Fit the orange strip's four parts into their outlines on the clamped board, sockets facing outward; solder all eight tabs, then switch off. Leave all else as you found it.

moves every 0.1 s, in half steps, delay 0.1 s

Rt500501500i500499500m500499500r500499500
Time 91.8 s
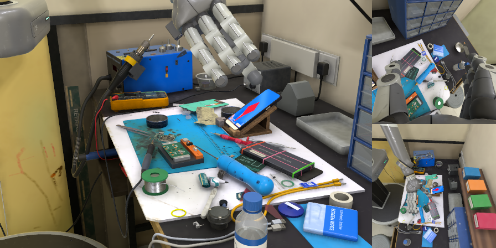C522 R527545426556568453468465412152t500408676i530590678m500590678r470590678e448410477

R500502508500498500500t500509500i500491500m500491500r500491500
R501504522502496502500t500512500i500488500m500488500r500488500
R503506542504492501500t500511499i500489499m500489499r500489499
R505510562505486503500t500508499i500490499m500490499r500490499
R506512578505482505500t500507500i500489500m500489500r500489500
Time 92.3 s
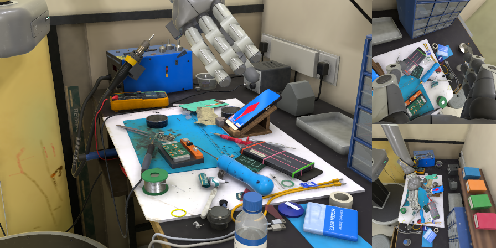C522 R528546433557569457473466410134t500420676i530577678m500577678r470577678e447409478

R509514592507480505500t500507500i500488500m500488500r500488500
R508516598509480504500t500507500i500488500m500488500r500488500
R506516599509480504500t500507499i500488500m500488500r500488500
R506516599509478504500t500508499i500488500m500488500r500488500
R508516600509478504500t500508499i500488500m500488500r500488500
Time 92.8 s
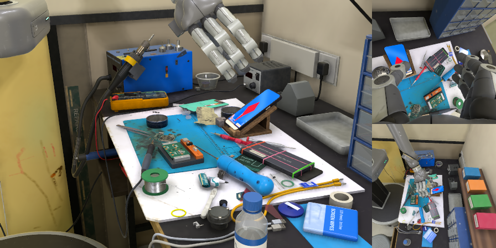C522 R530551460561574473492472404107t500430676i530560678m500560678r470560678e445410482

R508516600509478504500t500509500i500488500m500488500r500488500
R508516600509478504500t500510500i500488500m500488500r500488500
R506516599509478506500t500511500i500488500m500488500r500488500
R508516598509478506500t500511500i500495500m500495500r500495500
R508514598509478504500t500511500i500495500m500495500r500495500
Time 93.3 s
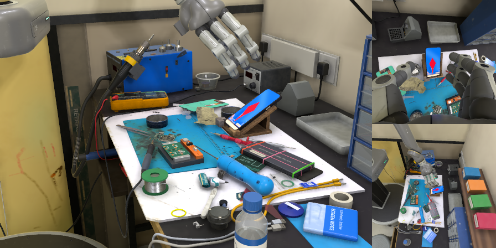C522 R532556488561579491513479403077t500442676i530542678m500542678r470542678e446412486

R508514598509478504500t500512500i500496500m500496500r500496500
R508516600509478504500t500512500
R508516600511478504500t500502500i500498500m500498500r500498500
R508516598511478504500t500510499i500493499m500493499r500493499
R510514598509480504500t500501500i500499500m500499500r500499500
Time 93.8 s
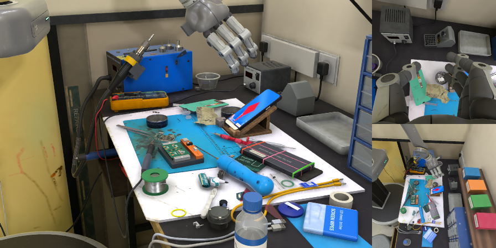C522 R534561517558581510533488407060t500455676i530538678m500538678r470538678e451417490

R510516598509478504500t500510498i500496499m500496499r500496499
R508516600509478504500t500502500i500503500m500503500r500503500
R508514590509480504500e542526494
R507512582509482504500t500499501e543526489
R507508562507486503500e536522488
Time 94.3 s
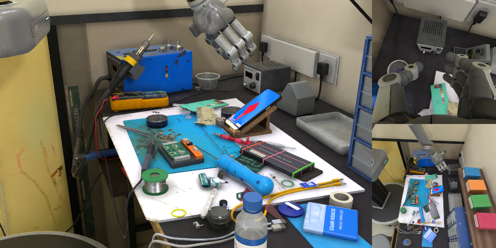C522 R536565544550582527551496414053t500461675i530537678m500537678r470537678e459424492

R505506542505490503500
R503504524504494501500
R502500510
hold
hold
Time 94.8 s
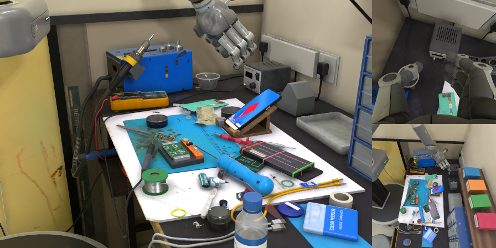C522 R537566553547582532557500418054t500460676i530537678m500537678r470537678e465428491

hold
hold
R500510498
R499522494498500502500
R499540486498498502500
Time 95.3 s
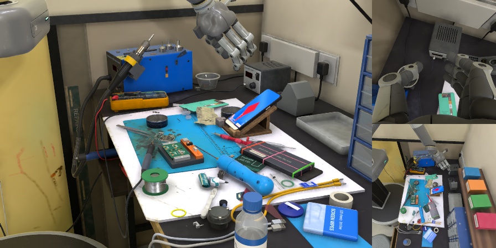C522 R537568552547582532557500418054t500460676i530537678m500537678r470537678e466428491

R498554482498498502500e547534478
R500560480e552540475
R501552485498498502500e543536481
R507528494e525524493
R515508501e508510500
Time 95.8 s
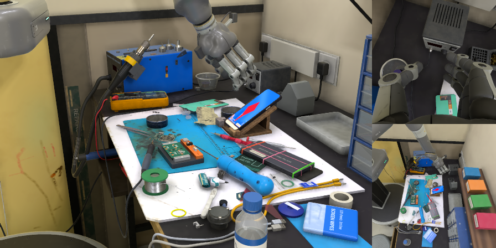C522 R537582548545584532558500419054t500460676i530537678m500537678r470537678e477437487

R515498505e499504506
R513496505
hold
R509496504i500501501
hold
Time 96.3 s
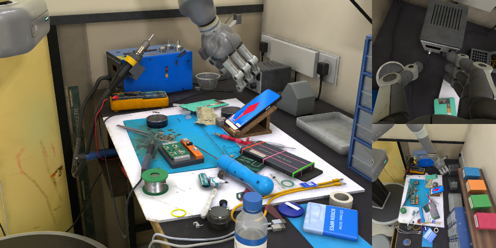C522 R539582548544584531557500418054t500460676i530537677m500537678r470537678e477439488

hold
R509496506i500501501
R512496508
R512496508
R509498506
hold
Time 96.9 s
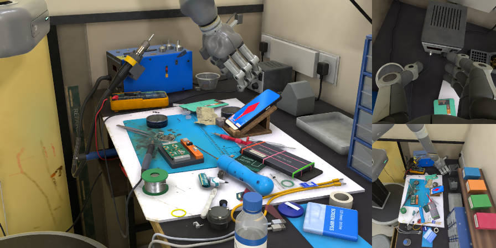C522 R540582549545584531557500418054t500460676i530539678m500537678r470537678e477439489

R507498507
hold
hold
hold
hold
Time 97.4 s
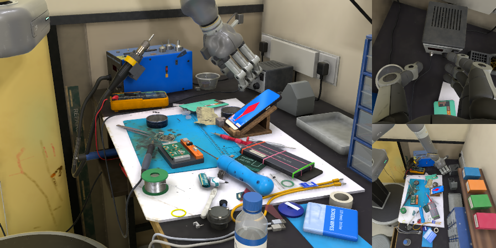C522 R541582549545584531557500418054t500460676i530538678m500537678r470537678e477439489

R505498503i500499500
R509498504
R509498504
R507498503
R505498503
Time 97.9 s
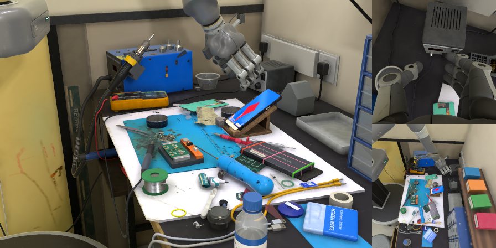C522 R542582550545584532558500418054t500460676i530538678m500537678r470537678e477439489

hold
hold
R502498500
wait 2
R509498504
R516498507
R518498507
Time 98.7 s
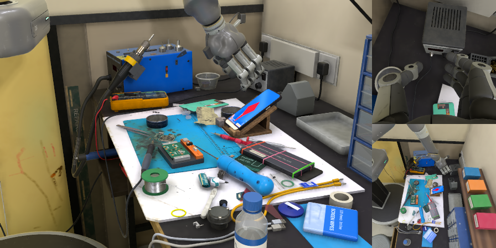C522 R543582550545584532558500418054t500460676i530537678m500537678r470537678e477440490

R514498507
R509498506i500501500
hold
hold
R506500501
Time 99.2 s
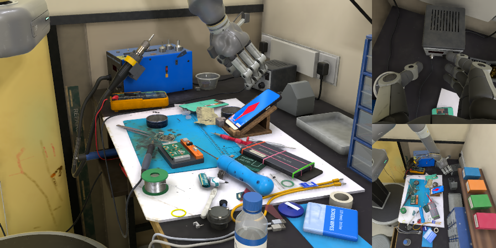C522 R545582551545584532558500418054t500460676i530537678m500537678r470537678e477441491

R513500503
R514500507
R514498507i500503501
R514498507i500504501
hold
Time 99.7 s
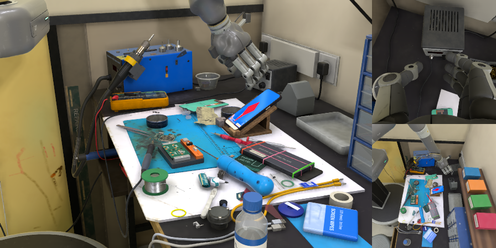C522 R546582552545584531557500418054t500460676i530535677m500537678r470537678e477441492

Ri500506502
Ri500507502
hold
Ri500508502
hold
R516498507i500509502
R520498508
Ri500510503
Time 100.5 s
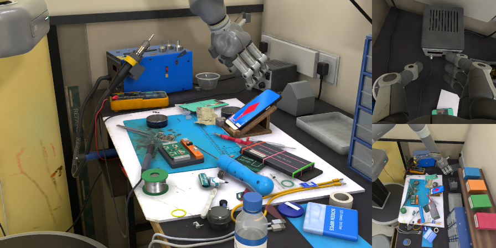C522 R546582552545584531557500418054t500460676i530535677m500537678r470537678e476441493

R522498510
Ri500511503
Ri500512503
Ri500513503
hold
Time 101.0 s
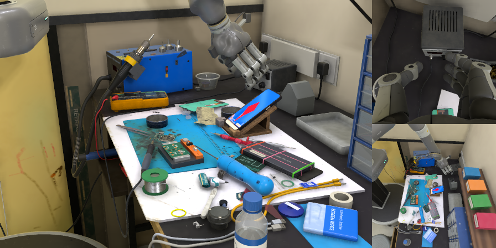C522 R546582552545584530556500417054t500460676i530535677m500537678r470537678e476441494

Ri500514504
Ri500515504
Ri500516504
R526498509
R528498508i500517503
R531498510
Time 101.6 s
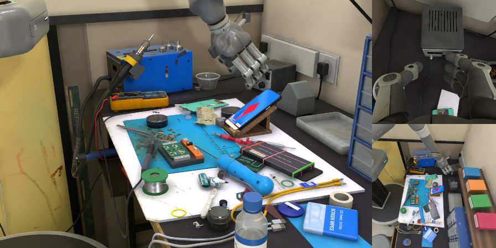C522 R546582552545584531557500417054t500460676i530535677m500537678r470537678e476441494

Ri500518504
R531498512i500520504
hold
Ri500521504
R533498510i500522504
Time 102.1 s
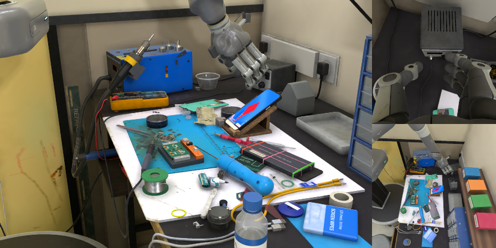C522 R546582552545584530556500417054t500460676i530534677m500537678r470537678e476442494

Ri500523504
Ri500524504
hold
Ri500525504
Ri500526504
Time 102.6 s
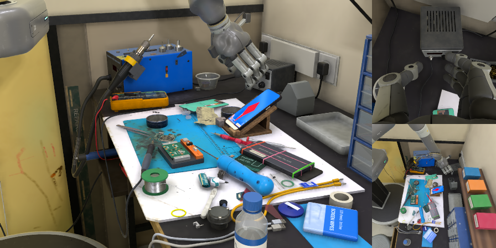C522 R546582552545584530556500417054t500460676i530534677m500537678r470537678e476442494

R526498507
R515500503i500527504
R505500495502500500500
R497504486502508498500i500525502
R496506482502514498500i500519500
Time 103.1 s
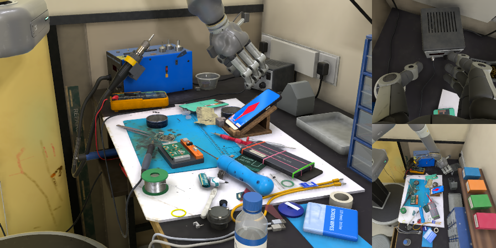C522 R546581552546583531556500417054t500460676i530543680m500537678r470537678e476441493

R500504488502516500500i500509499
R503500495502512500500i500489499
R502500500i500480498
Ri500480498
hold
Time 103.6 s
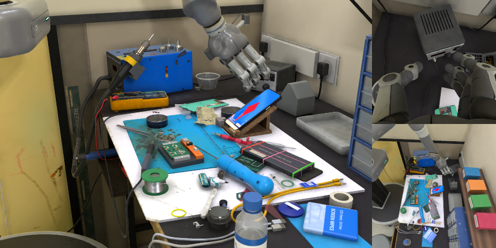C522 R546582549551582527546500411054t500460676i530550680m500537678r470537678e475441494

Ri500494499
hold
hold
hold
hold
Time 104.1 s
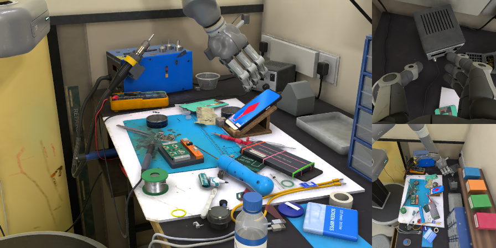C522 R546582550551582527547500411054t500460676i530538678m500537678r470537678e475441494

hold
hold
hold
hold
hold
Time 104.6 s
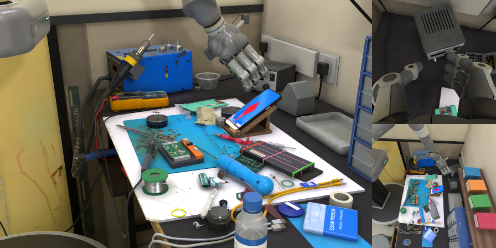C522 R546582550551582527547500412054t500460676i530538678m500537678r470537678e475441494

hold
hold
hold
hold
R498500492
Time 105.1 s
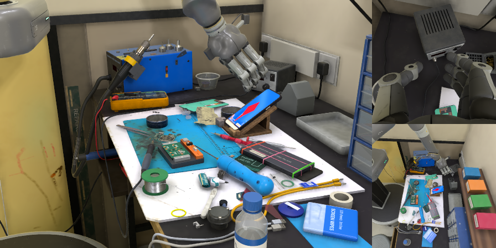C522 R546582550551582527547500412054t500460676i530538678m500537678r470537678e475441494

R499500486
R506498480
R512498481
R512500487
R509500492
